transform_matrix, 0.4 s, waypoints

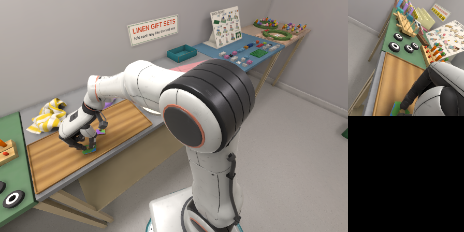R 444 385 37, 0 6 -100, -3 100 6, 0, tips 21 50 177, 23 80 178, 8 62 105, -14 57 93, -30 56 84. Base. Camera 16 133 583, 64 -21 -74, -31 -95 0
matrix: -1.000 -0.028 0.004 0.444 -0.028 0.998 0.060 0.385 -0.006 0.060 -0.998 0.037; gripper: 0.000; thumb: 0.021 0.050 0.177; index: 0.023 0.080 0.178; middle: 0.008 0.062 0.105; ring: -0.014 0.057 0.093; little: -0.030 0.056 0.084
base: 0.000 0.000 0.000

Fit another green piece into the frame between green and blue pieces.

matrix: -1.000 -0.028 0.011 0.444 -0.027 0.998 0.062 0.385 -0.013 0.062 -0.998 0.047; thumb: 0.022 0.061 0.173; index: 0.025 0.070 0.175; middle: 0.009 0.062 0.097; ring: -0.014 0.057 0.086; little: -0.029 0.057 0.077
base: 0.000 0.000 -0.001
